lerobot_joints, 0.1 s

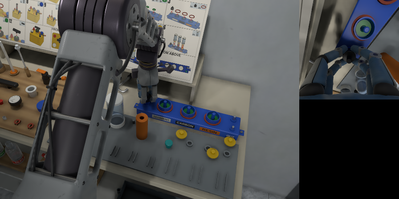R joints -4 46 85 1 48 152, 929 51 64, 0 2 -100, -86 -51 -1, 7, tips 19 -11 146, 18 12 145, -18 13 146, -18 -11 146. Torso joints 392. Camera 287 -162 748, 66 21 -72, 32 -95 2
{"j1.pos": -4.1, "j2.pos": 46.2, "j3.pos": 85.4, "j4.pos": 1.5, "j5.pos": 48.1, "j6.pos": 152.5, "grip.pos": 5, "thumb_x.pos": 19.1, "thumb_y.pos": -10.8, "thumb_z.pos": 145.8, "index_x.pos": 18.4, "index_y.pos": 11.7, "index_z.pos": 145.3, "middle_x.pos": -18.4, "middle_y.pos": 12.7, "middle_z.pos": 145.7, "ring_x.pos": -18.4, "ring_y.pos": -11.2, "ring_z.pos": 145.8, "t1.pos": 391.5}

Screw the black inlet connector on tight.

{"j1.pos": -4.0, "j2.pos": 46.2, "j3.pos": 85.4, "j4.pos": 1.4, "j5.pos": 48.1, "j6.pos": 161.0, "grip.pos": 0, "thumb_x.pos": 18.2, "thumb_y.pos": 1.0, "thumb_z.pos": 140.4, "index_x.pos": 18.4, "index_y.pos": -4.8, "index_z.pos": 137.7, "middle_x.pos": -18.4, "middle_y.pos": -5.1, "middle_z.pos": 137.8, "ring_x.pos": -18.4, "ring_y.pos": 6.6, "ring_z.pos": 137.4, "t1.pos": 391.6}
